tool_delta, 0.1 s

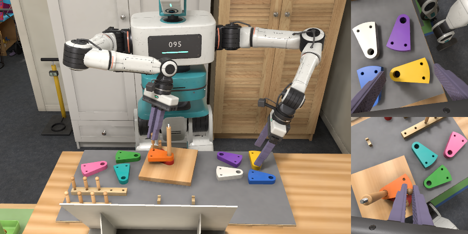R -93 748 1062, -22 94 -26, -76 0 65, 12. L 303 826 1055, -33 94 7, 20 -1 98, 108. Base. Camera 1681, -1 53 85, 100 1 0

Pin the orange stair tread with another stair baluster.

R499499505500500500488 L499499505 B500500500
